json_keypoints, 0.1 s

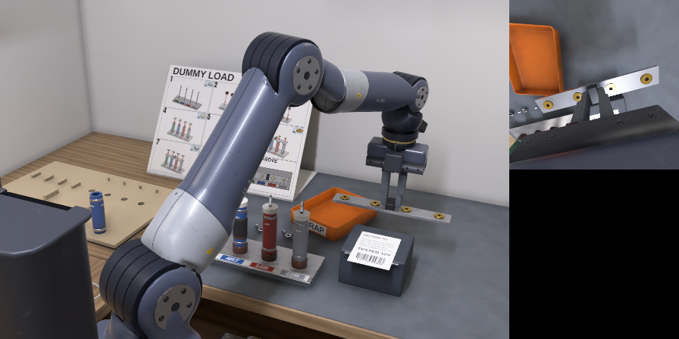R 577 -235 120, 0 0 -100, 0 -100 0, 17. Camera -504 -400 652, 84 36 -41, 40 -92 1
{"arm": {"points": [577.7, -235.7, 240.2, 577.3, -216.7, 120.2, 577.5, -254.0, 120.1]}}

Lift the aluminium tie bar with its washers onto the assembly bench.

{"arm": {"points": [579.1, -254.4, 225.4, 579.1, -244.3, 105.4, 579.2, -264.4, 105.4]}}
